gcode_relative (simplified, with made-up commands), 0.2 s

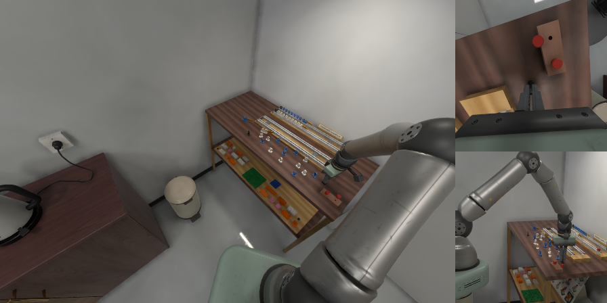R 542 -186 848, 0 0 -100, -68 74 0, 4. Base. Camera 8 171 1544, 63 18 -75, 27 -96 0

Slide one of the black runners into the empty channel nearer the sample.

G91 G1 X1.6 Y-1.2 Z12.7 A0.0 B0.0 C0.8 S0.0
